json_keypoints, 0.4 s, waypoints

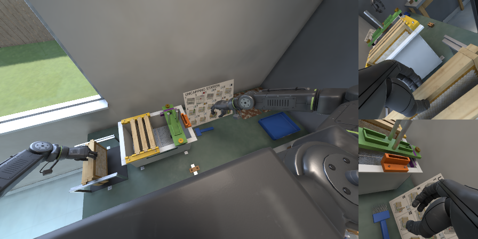R 423 -360 296, 0 0 -100, 82 57 0, 24, tips 13 21 104, 20 57 105, 5 57 105, -9 34 56, -18 33 50. L 442 376 199, 0 0 -100, 0 100 0, 21, tips 13 -23 105, 19 -57 105, 5 -57 105, -9 -35 47, -18 -35 43. Base. Head -19 57. Camera 120 -22 864, 51 -18 -84, -33 -94 0
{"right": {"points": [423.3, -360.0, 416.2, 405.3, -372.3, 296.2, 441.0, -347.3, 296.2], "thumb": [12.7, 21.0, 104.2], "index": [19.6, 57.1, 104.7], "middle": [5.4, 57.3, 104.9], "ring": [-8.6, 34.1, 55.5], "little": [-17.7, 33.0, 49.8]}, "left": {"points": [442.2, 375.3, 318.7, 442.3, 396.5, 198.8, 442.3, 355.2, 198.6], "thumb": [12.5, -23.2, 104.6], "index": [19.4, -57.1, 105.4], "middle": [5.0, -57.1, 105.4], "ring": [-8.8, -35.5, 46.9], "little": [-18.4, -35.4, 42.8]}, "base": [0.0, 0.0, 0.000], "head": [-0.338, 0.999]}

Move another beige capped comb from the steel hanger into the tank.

{"right": {"points": [423.0, -360.1, 416.2, 405.2, -372.4, 296.1, 440.8, -347.5, 296.2], "thumb": [12.9, 21.1, 104.2], "middle": [5.4, 57.4, 104.9], "ring": [-8.7, 33.9, 54.7], "little": [-17.4, 33.0, 49.9]}, "left": {"points": [444.2, 366.4, 453.6, 444.4, 380.2, 333.6, 444.3, 353.6, 333.5], "thumb": [15.6, -50.3, 93.6], "index": [17.9, -41.5, 100.5], "middle": [4.5, -43.6, 100.0], "ring": [-9.0, -35.6, 46.5], "little": [-18.0, -35.5, 43.0]}, "base": [0.0, 0.1, 0.000], "head": [-0.336, 0.999]}
